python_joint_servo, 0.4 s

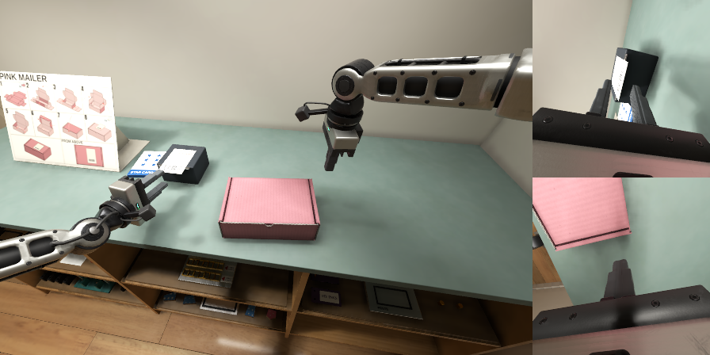R joints 101 28 -111 77 102 -76 -43, 535 -155 948, 3 0 -100, 100 -1 3, 0. L joints 37 67 -74 100 -68 -27 49, 542 295 887, 94 -28 -17, -17 3 -99, 30. Torso joints 419. Base. Head 0 44. Camera 122 1 1297, 72 1 -69, 1 -100 0
right.servo_j([1.757, 0.486, -1.931, 1.345, 1.775, -1.323, -0.750])
right.gripper.move(0.000)
left.servo_j([0.649, 1.168, -1.293, 1.739, -1.185, -0.464, 0.856])
left.gripper.move(0.030)
torso.move(0.419)
base.move(0.000, 0.000, 0.000)
head.move(0.009, 0.760)

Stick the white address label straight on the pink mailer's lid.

left.servo_j([0.721, 1.059, -1.307, 1.585, -1.225, -0.404, 0.905])
left.gripper.move(0.022)
